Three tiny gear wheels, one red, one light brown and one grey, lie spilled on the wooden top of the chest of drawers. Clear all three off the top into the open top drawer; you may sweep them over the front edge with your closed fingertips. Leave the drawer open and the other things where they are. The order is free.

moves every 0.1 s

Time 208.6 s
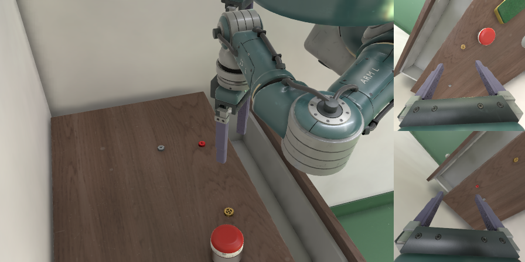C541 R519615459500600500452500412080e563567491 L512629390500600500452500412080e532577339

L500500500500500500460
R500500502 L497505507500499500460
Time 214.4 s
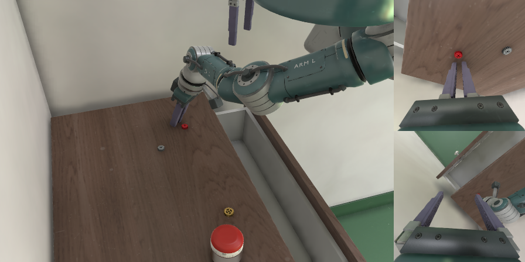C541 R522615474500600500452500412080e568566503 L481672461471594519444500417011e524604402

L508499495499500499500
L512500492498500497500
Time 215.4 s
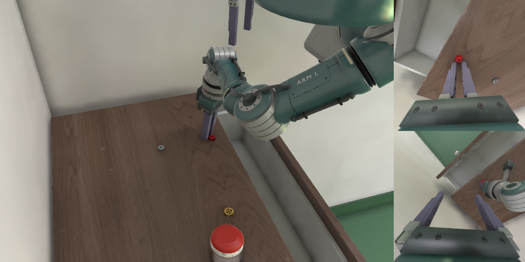C541 R522615474500600500452500412080e568566503 L504672446488599507445500417011e525609388

L535500478
L532501480e504504476
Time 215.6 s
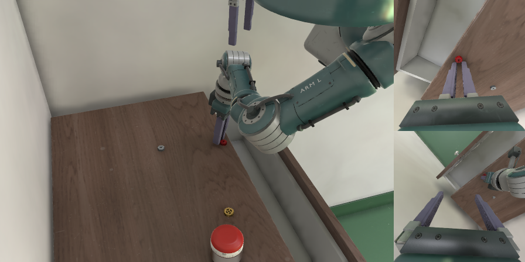C541 R522615474500600500452500412080e568566503 L511672442488599508445500417011e526611382

L528501481
L524500484
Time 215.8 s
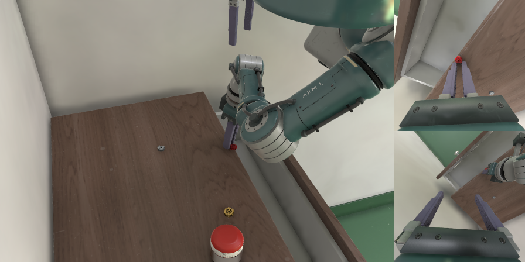C541 R522615474500600500452500412080e568566503 L515672439488599508445500417011e527611377

L518496489
L511492493
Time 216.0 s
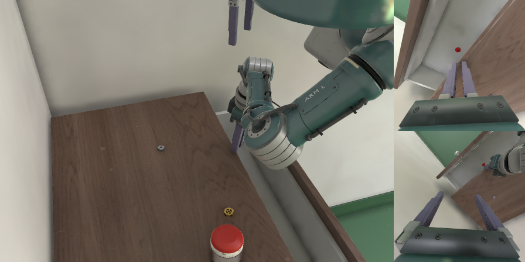C541 R522615474500600500452500412080e568566503 L521671435488599507445500417011e528611375

L505493497
hold
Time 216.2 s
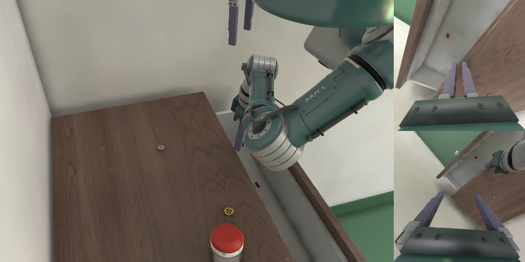C541 R522615474500600500452500412080e568566503 L522670434488599507445500417011e527611374

hold
hold
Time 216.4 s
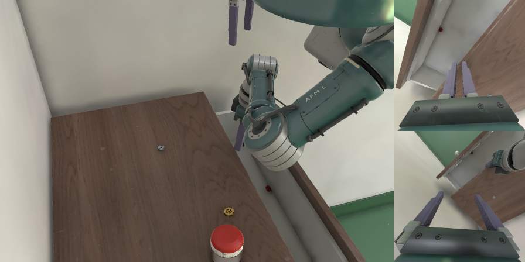C541 R522615474500600500452500412080e568566503 L522670434488599507445500417011e527611374

L487495501501497501500
L473491501501494503500
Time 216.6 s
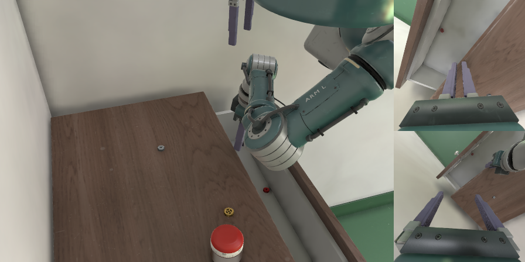C541 R522615474500600500452500412080e568566503 L521669434488599508446500416011e527611374

L457489501501491504500
L447490502502489505500
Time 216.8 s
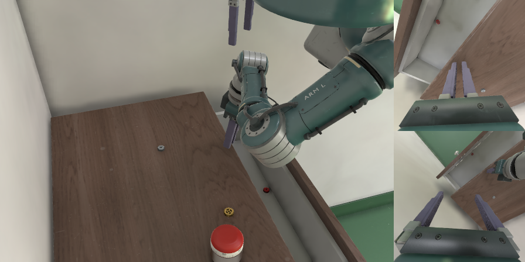C541 R522615474500600500452500412080e568566503 L513667434485599507451499413011e526609374

L440492503503488506500
L439494502503487507500
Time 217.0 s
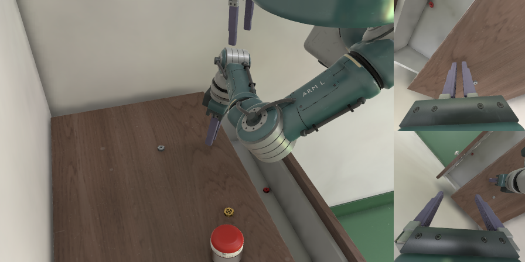C541 R522615474500600500452500412080e568566503 L501665435481598508459499409011e524607376

L440498502502487507500
L440501502502488506500
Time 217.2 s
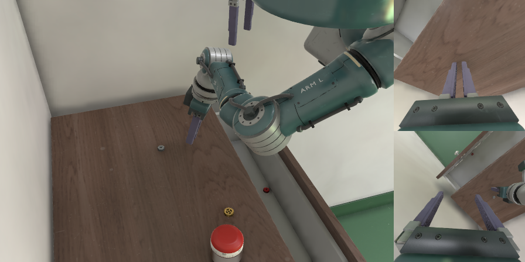C541 R522615474500600500452500412080e568566503 L492665435477597507465499406011e522606379

L443504502502488506500
L448506502502489506500
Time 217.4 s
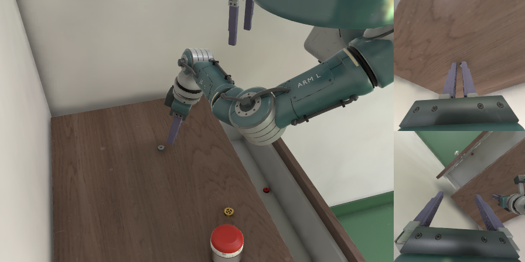C541 R522615474500600500452500412080e568566503 L479665436473596507473499404011e521604384

L461509502501492505500
L473510502501494504500
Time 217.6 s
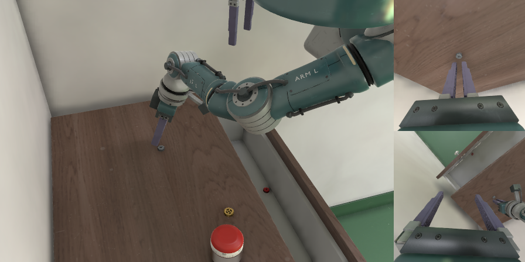C541 R522615474500600500452500412080e568566503 L470666436469595506481500402011e520603389

L485507501
hold
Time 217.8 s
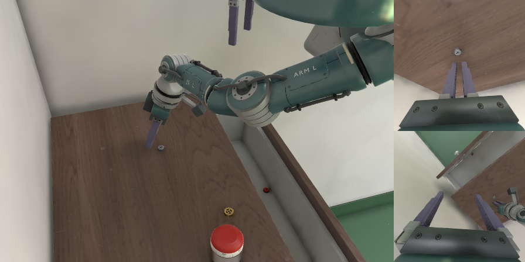C541 R522615474500600500452500412080e568566503 L465669436467594505485500401011e521602392

L499500500
hold
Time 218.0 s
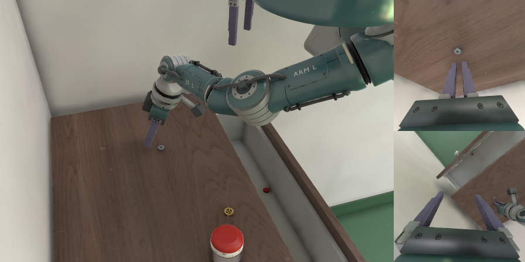C541 R522615474500600500452500412080e568566503 L464669436467594505485500401011e521602392

hold
L501505500
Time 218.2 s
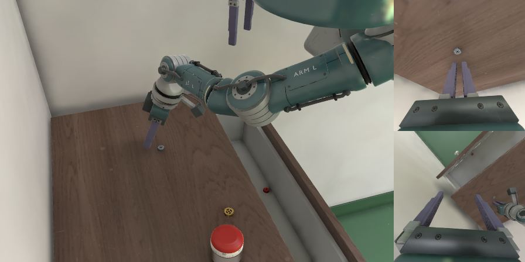C541 R522615474500600500452500412080e568566503 L464669436467594505485500401011e521603392

L502509500501500501500
L505509500
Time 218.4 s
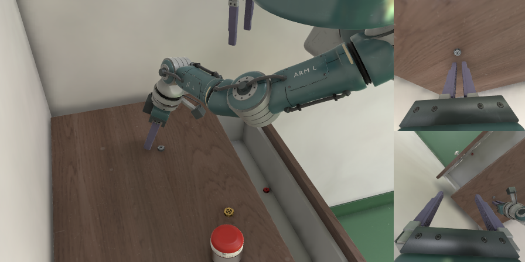C541 R522615474500600500452500412080e568566503 L465670436466594505485500401011e521603392

L507506499
L511503499500500498500
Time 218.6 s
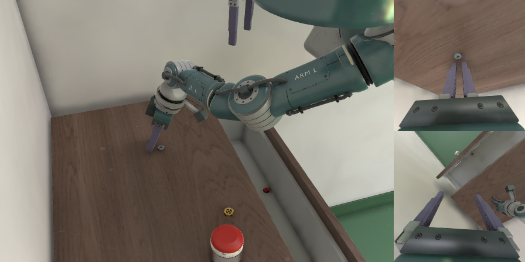C541 R522615474500600500452500412080e568566503 L466672436466594506485500401011e522604391

L517501497499500495500
L525500496498500490500e498498493
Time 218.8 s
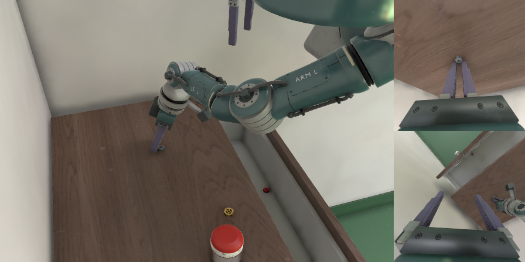C541 R522615474500600500452500412080e568566503 L469672436468595505485500401011e522605389

L532500495498500487500
L535500495498500487500
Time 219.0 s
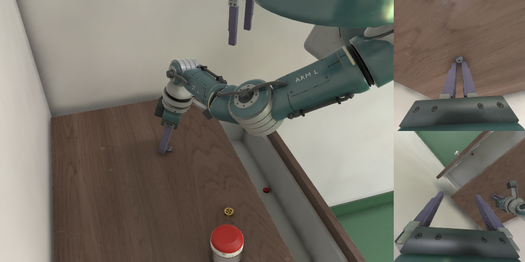C541 R522615474500600500452500412080e568566503 L474672435474597504485500401011e521605388

L538501494498500490500
L543501494499500494500
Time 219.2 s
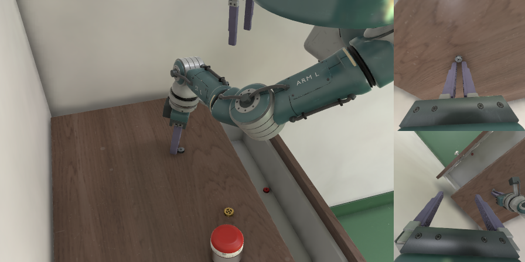C541 R522615474500600500452500412080e568566503 L483672434484599503485500401011e522606385

L548501492
L552501492
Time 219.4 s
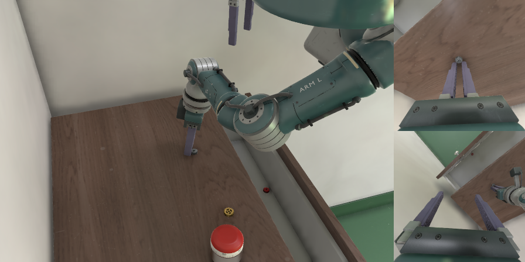C541 R522615474500600500452500412080e568566503 L492672432486599503485500401011e524608380

L553501492
L550501493
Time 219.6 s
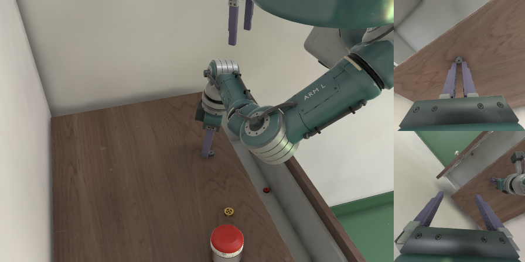C541 R522615474500600500452500412080e568566503 L501672431485599503485500401011e527611375

L546501493
L541501494
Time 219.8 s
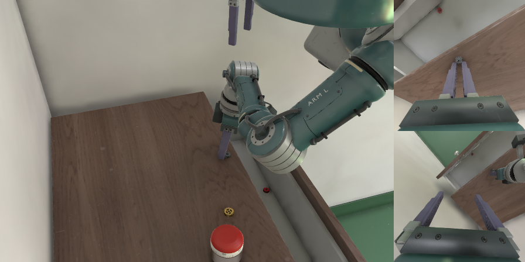C541 R522615474500600500452500412080e568566503 L513672429485599503485500401011e529613372

L535500495
L524495497e503501497
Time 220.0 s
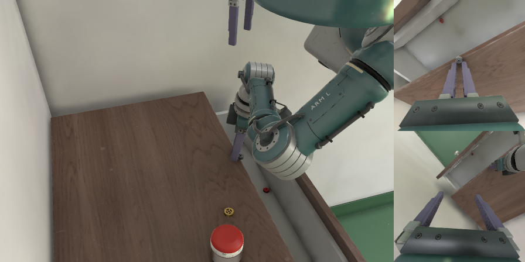C541 R522615474500600500452500412080e568566503 L520672428485599503485500401011e531614371

L515492498
L506493499
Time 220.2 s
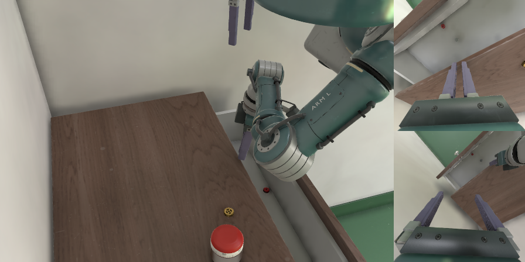C541 R522615474500600500452500412080e568565503 L523670428485599503485500401011e531614370

hold
hold
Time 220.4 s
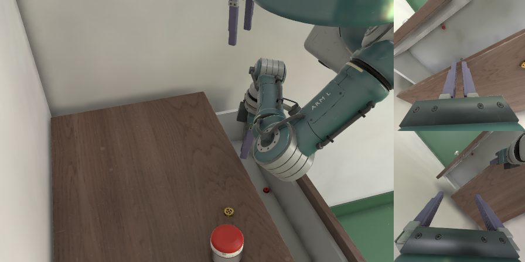C541 R522615474500600500452500412080e568566503 L524670427486599502485500401011e531614370

hold
L495495489500495500500
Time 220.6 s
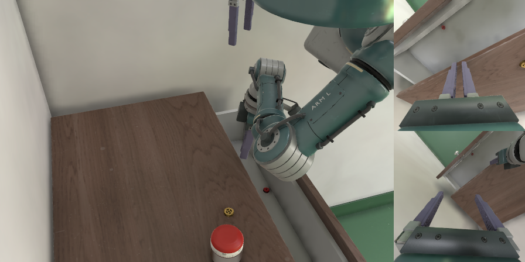C541 R522615474500600500452500412080e568566503 L524670427486599502485500401011e531614370

L489490475500490500500
L482488458500484499500
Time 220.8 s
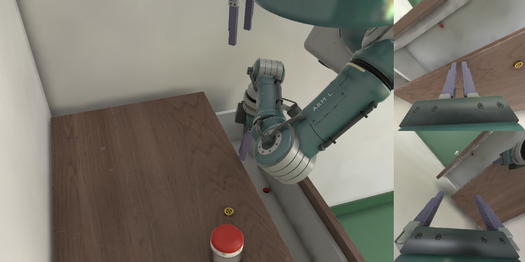C541 R522615474500600500452500412080e568566503 L522668423486599502491500400011e531612366

L478490448500480499500
L476493441500478499500
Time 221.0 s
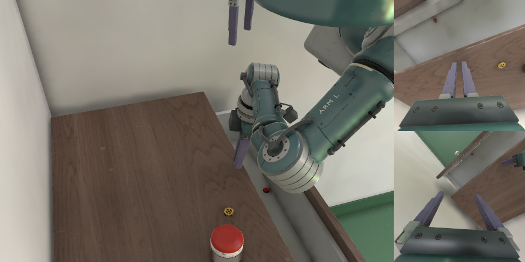C541 R522615475500600500452500412080e568566503 L518666413486599500505501400011e532608357

L476497440500478499500
L476503441500479499500
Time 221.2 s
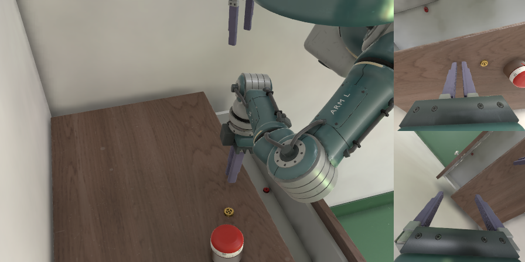C541 R522615474500600500452500412080e568566503 L514665403487599499517501401011e533601348

L476507443499479499500
L482510456499483500500
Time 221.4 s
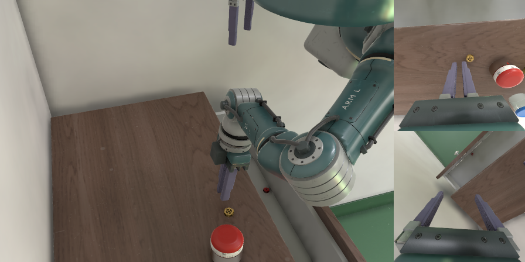C541 R522615474500600500452500412080e568566503 L508666389489599496535500406011e535593341

L488510471500488500500
L495507487
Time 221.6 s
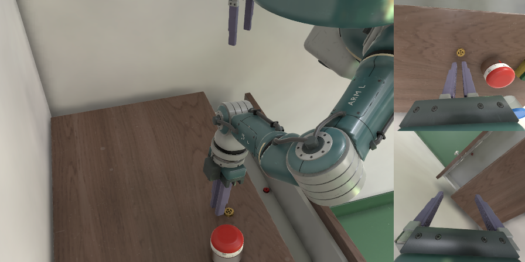C541 R522615474500600500452500412080e568566503 L505669382489599495543500410011e536590339

L498503495
hold
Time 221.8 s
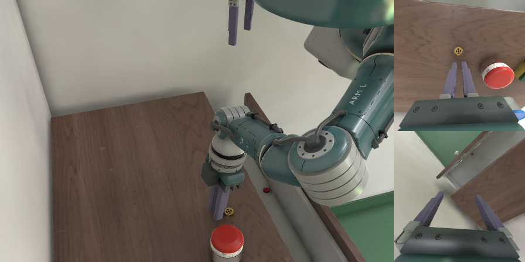C541 R522615474500600500452500412080e568566503 L505669381490599495544500410011e536590338

L500500500
hold
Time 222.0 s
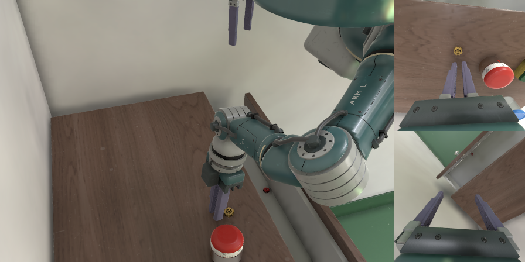C541 R522615474500600500452500412080e568566503 L505669381489599495544500410011e537590338

L500502501
L502506500499500500500
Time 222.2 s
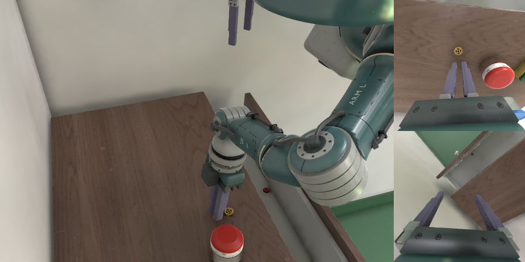C541 R522615474500600500452500412080e568566503 L505670381489599495544500410011e536590338

L503508501
L505507502
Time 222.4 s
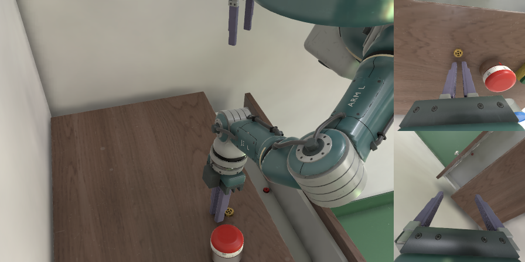C541 R522615474500600500452500412080e568566503 L505671381489599494544500410011e537591339

L507504503
L511501505
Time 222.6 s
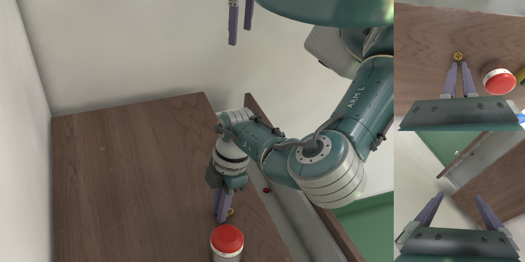C541 R522615474500600500452500412080e568566503 L507672382489599494544499410011e537592339

L515500507
L520500510
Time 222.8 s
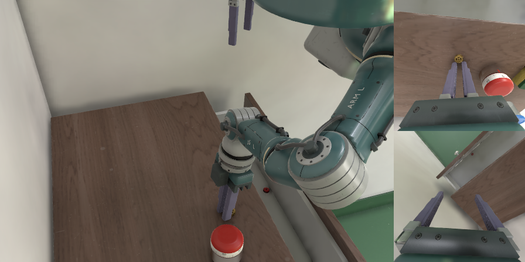C541 R522615474500600500452500412080e568566503 L509672383489599494544499410011e537592339

L526501513500494500500
L531500515500485500500
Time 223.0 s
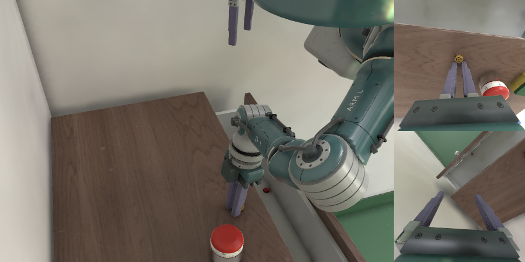C541 R522615474500600500452500412080e568566503 L516672386489599493549499413011e538594339

L533500517500478500500e503518508
L532500519500476500500
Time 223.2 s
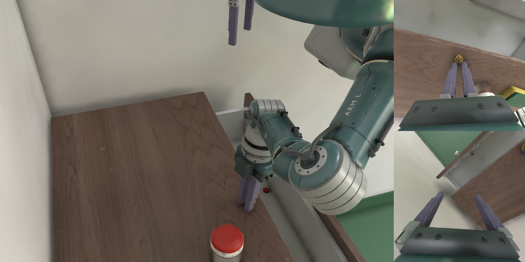C541 R522615474500600500452500412080e568565503 L523672390490599492563500422011e539598341

L527500520500481500500
L523501519500490500500
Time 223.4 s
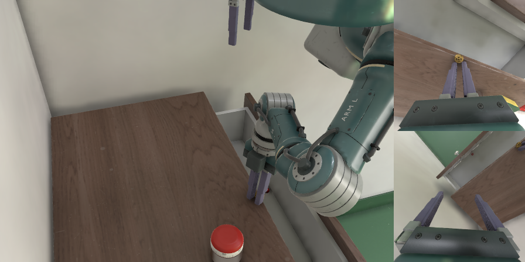C541 R522615474500600500452500412080e568565503 L528672394491599491572500430011e539603344

L517498516
L511493512500499500500
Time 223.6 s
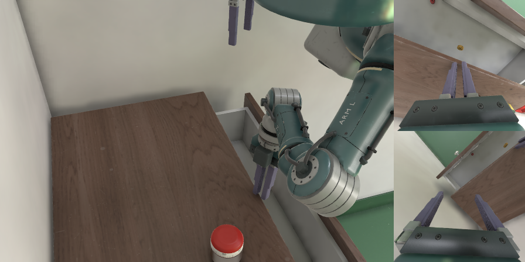C541 R522615474500600500452500412080e568565503 L531671397491599491572500431011e540607347

L506492507
L503495503
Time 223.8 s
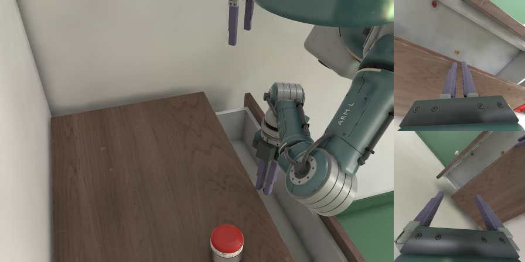C541 R522615474500600500452500412080e568565503 L532670398491599490573500431011e540608348

hold
hold
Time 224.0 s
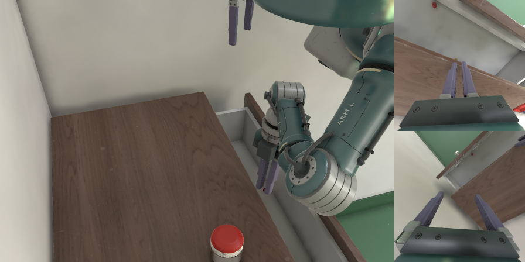C541 R522615474500600500452500412080e568565503 L533669398491599490573500431011e540608348

hold
L494493503501500500540
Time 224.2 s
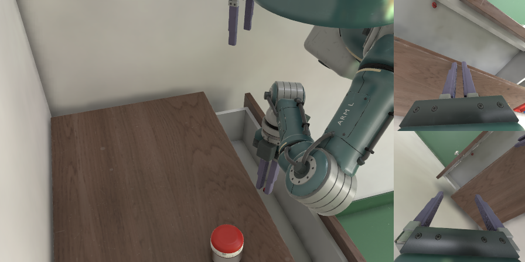C541 R522615474500600500452500412080e568565503 L533669398492599490573500431011e540608348

L487485507500500500540
L479476511500500500540
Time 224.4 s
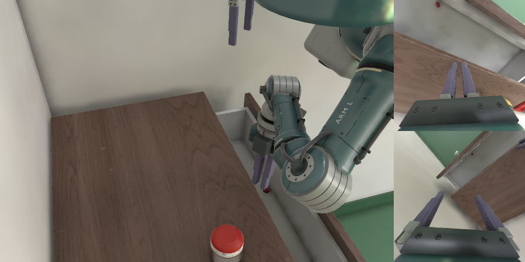C541 R522615474500600500452500412080e568565503 L529666400491599491573500431011e539608349

L475471514500500500540
L473468515500500500540e476490517
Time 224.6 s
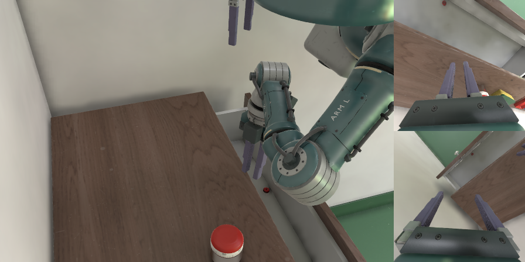C541 R522615474500600500452500412080e568565503 L525661402491599491573500431019e535608352

L473468515500500500540e472483517
L473468514500500500540e473479516
